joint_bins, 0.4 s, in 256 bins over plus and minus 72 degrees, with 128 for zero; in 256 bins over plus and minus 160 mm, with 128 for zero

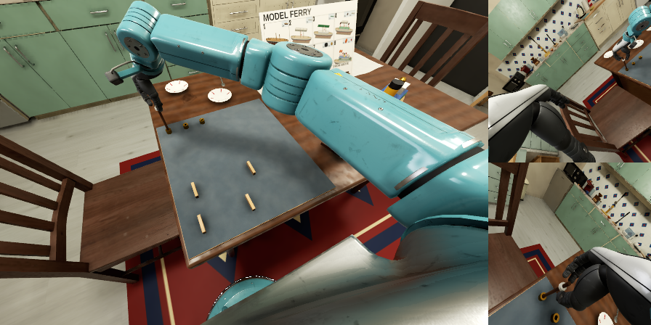R joints 103 3 -78 55 59 -68 37, 710 15 127, 0 0 -100, 96 30 0, 27, tips 15 25 124, 24 68 125, 6 68 125. L joints 143 73 -66 108 97 -113 36, 417 380 400, 0 0 -100, -100 0 0, 96, tips 15 12 123, 21 -106 124, 4 -106 125. Torso joints 159. Base. Head -26 54. Camera 202 -32 440, 52 -25 -81, -43 -90 0

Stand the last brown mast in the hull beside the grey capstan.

127 128 128 128 127 129 128 31 128 133 128 128 123 128 128 123 128 128 128 128 128 128 128 128 255 128 128 128 128 128 128 128 128 128 128 128 128 128 128 128
